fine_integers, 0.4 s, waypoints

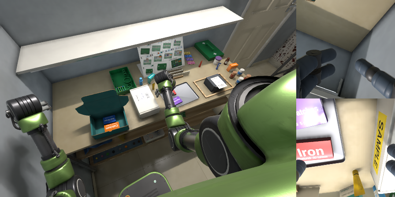R 581 -423 911, 21 3 -98, 9 99 5, 106, tips 0 -62 145, 12 61 147, -12 61 147. L 641 268 1123, 64 -10 -76, -12 97 -22, 25, tips 0 21 145, 12 -20 147, -12 -21 147. Base. Head -28 55. Camera 98 -34 1710, 50 -27 -82, -47 -89 0
58121,-42312,91069,1362,29253,577,10643,0,-6211,14518,1151,6138,14689,-1152,6145,14699,64091,26762,112303,-2489,24376,-2227,2493,0,2134,14548,1152,-2046,14702,-1152,-2091,14719,0,0,0,-4841,9622

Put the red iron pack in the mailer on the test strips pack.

59173,-49341,87391,1658,29518,-577,10742,0,-6298,14588,1151,6183,14682,-1152,6192,14692,64081,26744,112310,-2491,24375,-2222,2504,0,2060,14573,1152,-2116,14781,-1151,-2057,14709,3,3,2,-4833,9622
